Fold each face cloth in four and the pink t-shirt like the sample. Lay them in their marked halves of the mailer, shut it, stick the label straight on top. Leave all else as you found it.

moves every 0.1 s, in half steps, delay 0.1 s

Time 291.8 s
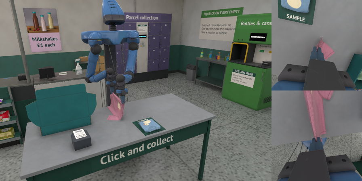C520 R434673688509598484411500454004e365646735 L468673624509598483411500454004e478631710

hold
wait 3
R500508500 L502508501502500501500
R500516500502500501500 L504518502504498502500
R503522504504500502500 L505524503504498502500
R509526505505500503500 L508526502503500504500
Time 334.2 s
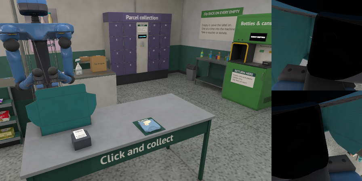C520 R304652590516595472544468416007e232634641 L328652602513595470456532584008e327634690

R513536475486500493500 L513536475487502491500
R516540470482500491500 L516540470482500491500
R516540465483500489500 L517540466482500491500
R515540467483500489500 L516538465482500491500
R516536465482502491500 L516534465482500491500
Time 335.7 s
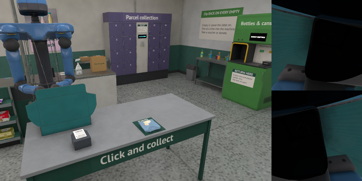C520 R317674563533571438532430436007e229634642 L341674576531571437467570563008e327634693

L501500498498500499500
R499498502498500499500
hold
R500500500
hold
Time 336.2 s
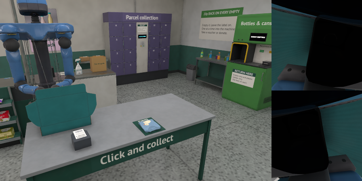C520 R317674563534570438532429437007e229634642 L341674576531571436467571563008e327634693

hold
L502500501
L504500502
hold
L500498500
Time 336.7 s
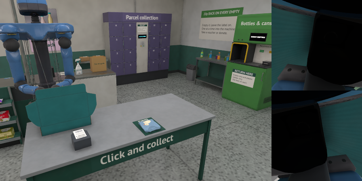C520 R317674563534570438532429437007e229634642 L341674576531571436467571563008e327634693

R501500498
hold
hold
hold
hold
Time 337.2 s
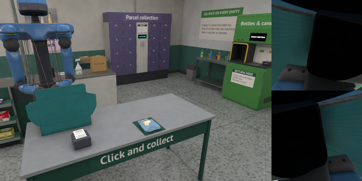C520 R317674563534571438532429437007e229634642 L341674576531571436467571563008e327634693

hold
hold
L500502500
R501508498 L501508498
R502516496 L502516496
R502520496 L502520496
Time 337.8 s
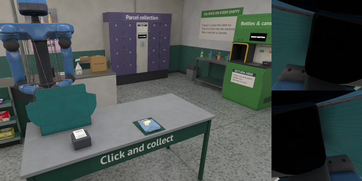C520 R317675563534571438532429437007e229634642 L341675576531571436467571563008e327634693

R500518500502500501500 L503518499
R496514507505500503500 L498512508505500503500
R492506516511500505500 L491508518511500505500
R488504528516500508500 L484504526516500508500
R484506532518500509500 L484504532520500510500
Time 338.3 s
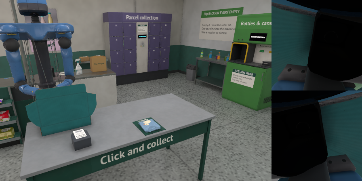C520 R316679564532574441534433434007e230634642 L341679577529574439466567565008e327634692

R481510537520500510500 L481510537521500511500
R479512541521500511500 L479514541521500511500
R479518541523500512500 L479518541521500511500
R479520541523500512500 L479520541521500511500
R479524541521500511500 L479522541521500511500
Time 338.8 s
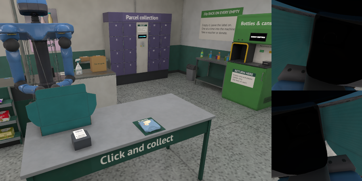C520 R311683575524587457539450423007e229634642 L335683587521587455460550577008e327634693

R479526541520500510500 L480526539521500511500
R480528539520500510500 L480530539520500510500
R481530537520500510500 L481530537518500509500
R483532534518500509500 L482530536518502509500
R483534534516500508500 L483534534516502508500
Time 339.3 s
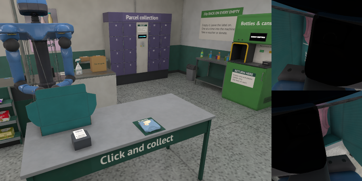C520 R305691587514596476544472415007e228633643 L329691599512596474456528585008e327633694

R484534532514500507500 L484536530514500507500
R483536529514500507500 L485536528514500507500
R486536527512500506500 L486534527514500507500
R489536521511500505500 L488534523512500506500
R490536520512500504500 L490536520509500505500
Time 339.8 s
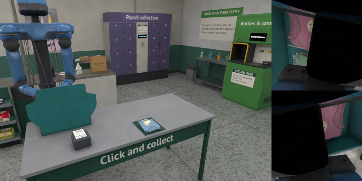C520 R301701595508599488545486412007e228633643 L325701607505599487455514588008e327633694

R491534518510500503500 L491534518507500504500
R494526512505500503500 L494526512507500504500
R495518509504500502500 L496518507
R498510504 L499510506
L500504504502500501500
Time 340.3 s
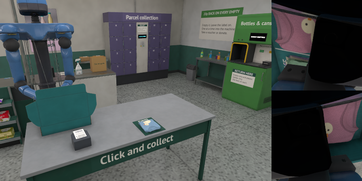C520 R299708598505600494545492411007e229633642 L323708610502600493455508589008e327633693

L500502500
hold
hold
hold
hold
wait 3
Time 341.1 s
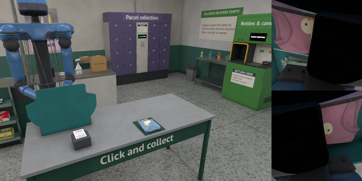C520 R299708598505600494545492411007e229634642 L323708611502600493455507589008e327634693

hold
hold
R500502500502500501515 L500502500500500500514
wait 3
R498500499 L500500500
hold
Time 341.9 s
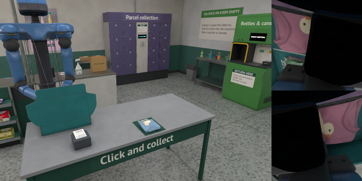C520 R299709598505600495545493411022e229634642 L323709611502600493455507589022e327634693

R500498500 L500498500
R499492502 L499492502
R498482504 L498482504
R497472505 L497472505
R496462507 L496462507
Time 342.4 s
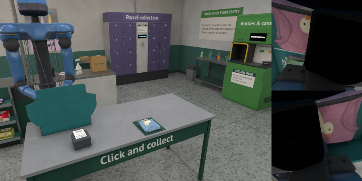C520 R299706599505600495545493411022e228633643 L323706611502600493454507589022e327633694

R497450505496500498500 L497450505496500498500
R498442504493500496500 L498440504493500496500
R499436502488500496500 L499436502491500495500
R502436501488500496500 L501436498489500495500
R501446498493500496500 L501446498491500495500
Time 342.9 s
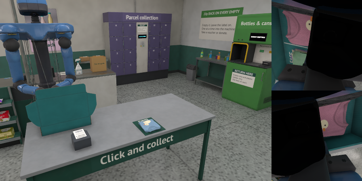C520 R298692600507599490545487412022e224633645 L322692612504599488455512588022e327633699

R502458496495500497500 L502458496495500497500
R502476496 L502478496
L501494498
hold
hold
